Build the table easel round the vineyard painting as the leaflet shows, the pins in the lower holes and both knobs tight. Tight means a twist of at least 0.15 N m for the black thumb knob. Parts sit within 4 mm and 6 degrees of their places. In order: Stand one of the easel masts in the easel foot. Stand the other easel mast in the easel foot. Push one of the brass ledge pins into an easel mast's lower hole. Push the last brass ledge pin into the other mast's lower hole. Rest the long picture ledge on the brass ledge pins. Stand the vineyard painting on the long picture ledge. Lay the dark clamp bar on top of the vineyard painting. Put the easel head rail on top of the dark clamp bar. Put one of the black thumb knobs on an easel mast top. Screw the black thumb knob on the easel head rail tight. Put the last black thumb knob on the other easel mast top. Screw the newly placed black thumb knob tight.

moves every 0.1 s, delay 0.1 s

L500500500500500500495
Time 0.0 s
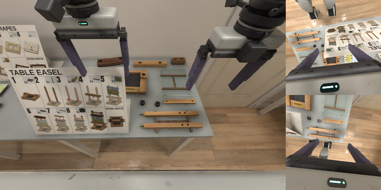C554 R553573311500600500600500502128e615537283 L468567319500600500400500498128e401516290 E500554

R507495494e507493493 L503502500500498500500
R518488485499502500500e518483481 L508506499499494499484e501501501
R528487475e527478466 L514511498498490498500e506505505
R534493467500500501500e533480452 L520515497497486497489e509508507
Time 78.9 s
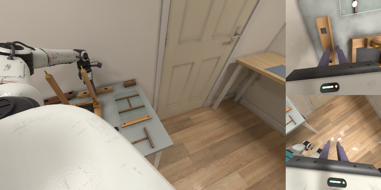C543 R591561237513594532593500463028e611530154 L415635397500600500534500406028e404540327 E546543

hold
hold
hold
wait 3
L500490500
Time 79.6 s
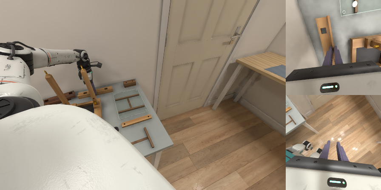C543 R591561237513594532593500463028e611530154 L415635397500600500534500406009e404540327 E546543

L502480500
L510472499501501500500
L521470497501502501500
L535474496501504501500
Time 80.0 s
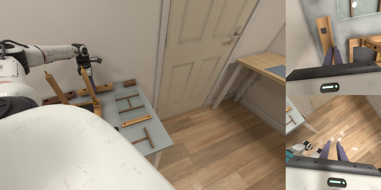C543 R591561237513594532593500463028e611530154 L421623396499600501532501405009e401539325 E546543

L546481494501506501500
L552484493502506500500
L552484493502506500500
L552483493502507500500
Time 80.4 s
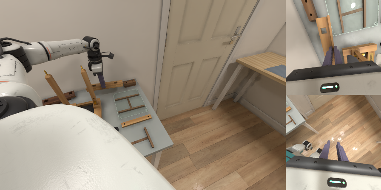C543 R591561237513594532593500463028e611530154 L443615393498600504523504403009e404539327 E546543

L552483493502506501500
L552483491501506501500
L551483490500507500500
L550482489500507500500
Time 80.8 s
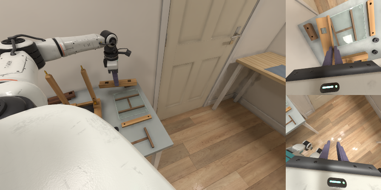C543 R591561237513594532593500463028e611530154 L463609390497600506514506401009e412538333 E546543

Re500501500 L549482487499506500500e527493515
L549481486499506500500
L548480485499506501500
L548480484498507501500
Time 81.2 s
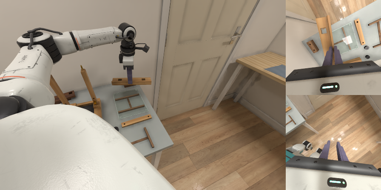C543 R591561237513594532593500463028e611530154 L487600384497600505503505400009e424535340 E546543

L548479483497507500500
L547478481497506500500
L546477480497506500500
L544476479498507500500
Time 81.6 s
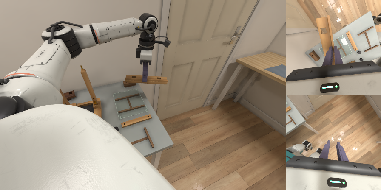C543 R591561237513594532593500463028e611530154 L508590376496600500494500400009e441532344 E546543

L542475478498507500500e534486502
L540474478498506500500
L540472476499506499500
L538471475500506499500
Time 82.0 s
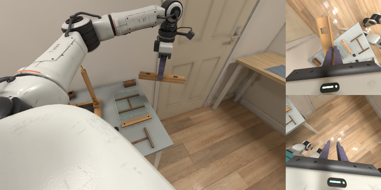C543 R591561237513594532593500463028e611530154 L524580367496600498485498401009e456526345 E546543

L536469474500506499500
L535468473500506498500
L534468472500506498500e528476489
L534467472501506498500e529473486
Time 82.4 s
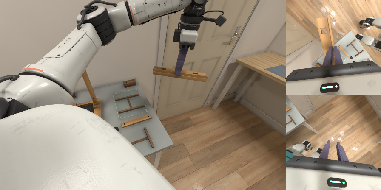C543 R591561237513594532593500463028e611530154 L541565354498600499475498403009e470518341 E546543

L532467473501506498500e529477485
L526474477500505499500e524480485
L519482484500503499500e516482487
L510490492
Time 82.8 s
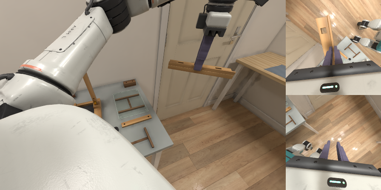C543 R591561237513594532593500463028e611530154 L551555345500600499469499405009e480509335 E546543

hold
hold
hold
hold
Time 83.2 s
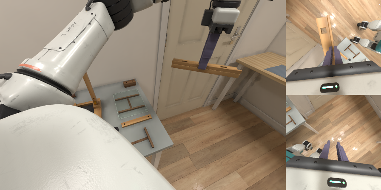C543 R591561237513594532593500463028e611530154 L552554345500600499469499405009e481508335 E546543

B495500501
B487500502
B477500502
B467500503
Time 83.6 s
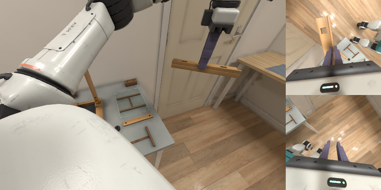C544 R591561237513594532593500463028e612530155 L552555345500600499469499405009e482508336 E546543

B459500504
B452500505
B446500505
B440499506
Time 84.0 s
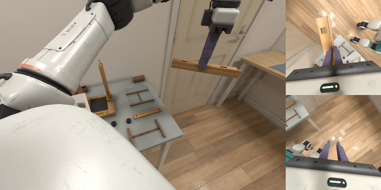C544 R591561237513594532593500463028e613530156 L552555345500600499469499405009e483508337 E546543

B436499507
B433500507
B432500507
B432500507
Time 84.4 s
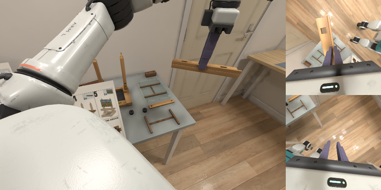C543 R591561237513594532593500463028e611530154 L552555345500600499469499405009e481508335 E546543

B433499507
B435499506
B439500506
B445500506
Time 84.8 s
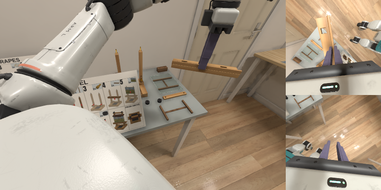C543 R591561237513594532593500463028e611530154 L552554345500600499469500405009e481509335 E546543

B451500505
B458500504
B466500504
B474500503
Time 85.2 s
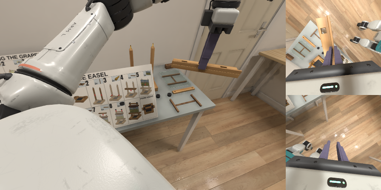C543 R591561237513594532593500463028e611530154 L552554345500600500469500405009e481509335 E546543

B484500502
hold
B504500506
B515500518
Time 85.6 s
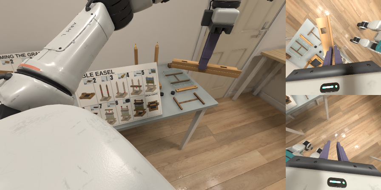C543 R591561237513594532593500463028e610530153 L552554345500600500469500405009e481509335 E546543

B527500532
L500501503 B537501545
R501501503 B546502556
L499500501 B552503564
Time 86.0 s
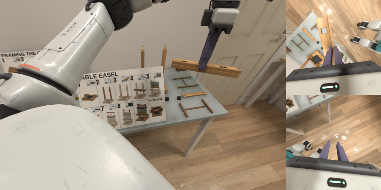C543 R591561238513594532593500463028e607530150 L551554346500600500469500405009e481509333 E546543

L499500501 B557504570
B560505573
B560504573
B558504570
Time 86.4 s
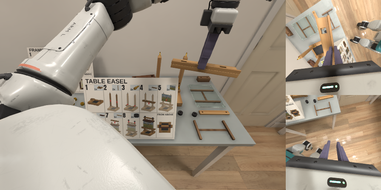C544 R591561237513594532593500463028e607530149 L551555346500600499469499405009e481508333 E546543

B553503565
B546503557
B538502547
B529501535
